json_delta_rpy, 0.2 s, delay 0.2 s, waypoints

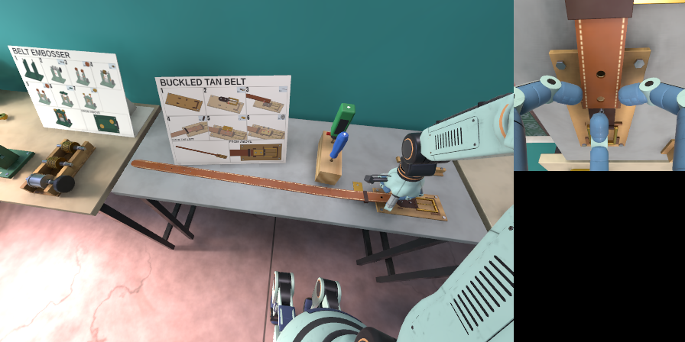R 376 -180 28, -1 -25 -97, 85 -51 12, 30, tips 0 -26 133, 23 16 134, -14 8 129. Base. Head 9 57. Camera 48 221 607, 53 8 -84, 15 -99 0

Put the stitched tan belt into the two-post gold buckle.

{"arm": {"position": {"x": 0.1, "y": -21.2, "z": 7.0}, "rotation": {"roll": 0.3, "pitch": -0.2, "yaw": -0.1}, "grip": 0.12, "thumb": {"thumb_x": 0.0, "thumb_y": 5.3, "thumb_z": -2.8}, "index": {"index_x": -6.9, "index_y": -8.0, "index_z": -5.0}, "middle": {"middle_x": 0.2, "middle_y": -0.2, "middle_z": -0.5}}, "base": {"forward": 0.1, "left": 0.3, "turn_left": 0.0}}
